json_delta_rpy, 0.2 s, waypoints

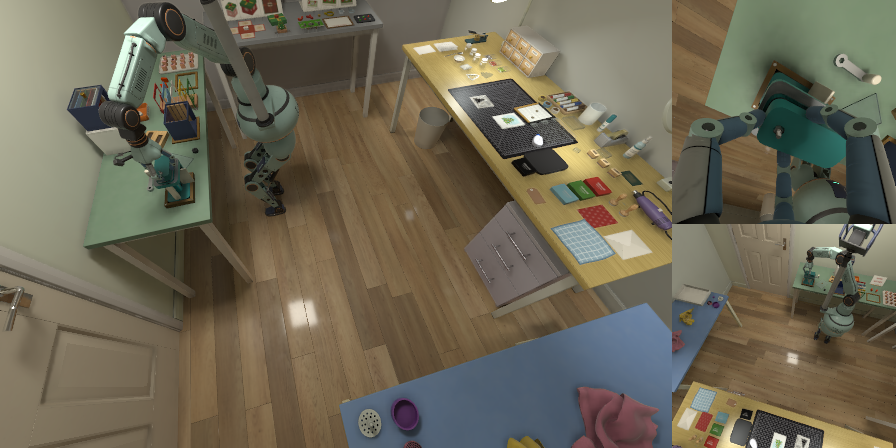R 281 516 976, 6 -2 -100, 8 -100 2, 54, tips 0 -32 145, 33 18 146, -32 18 146. Base. Camera -240 1318 1760, -10 -50 -86, -98 18 1

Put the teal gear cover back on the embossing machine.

{"arm": {"position": {"x": 0.1, "y": -0.9, "z": -3.0}, "rotation": {"roll": 0.1, "pitch": -2.2, "yaw": 0.0}, "grip": 0.28, "thumb": {"thumb_x": 0.0, "thumb_y": 7.5, "thumb_z": -2.2}, "index": {"index_x": -20.0, "index_y": -5.0, "index_z": -6.0}, "middle": {"middle_x": 19.1, "middle_y": -6.4, "middle_z": -5.3}}}
